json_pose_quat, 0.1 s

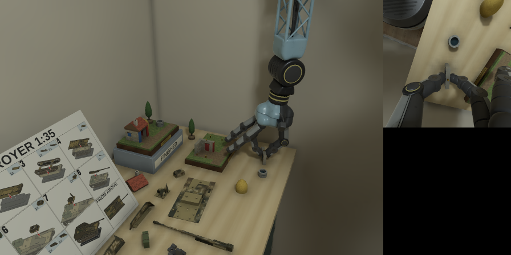R 563 265 42, 3 13 -99, 19 97 13, 3, tips 0 -13 176, 30 117 164, 0 13 178, -30 120 161. Camera -302 631 610, 88 -13 -47, -15 -99 -1
{"arm": {"position": [0.563, 0.265, 0.042], "rotation": [0.007, 0.098, 0.993, 0.065], "gripper": 0.003, "thumb": [0.000, -0.013, 0.176], "index": [0.030, 0.117, 0.164], "middle": [0.000, 0.013, 0.178], "ring": [-0.030, 0.120, 0.161]}}

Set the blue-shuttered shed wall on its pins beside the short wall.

{"arm": {"position": [0.563, 0.265, 0.045], "gripper": 0.000, "thumb": [0.000, 0.009, 0.165], "index": [0.030, 0.112, 0.168], "middle": [0.000, -0.020, 0.160], "ring": [-0.030, 0.112, 0.167]}}
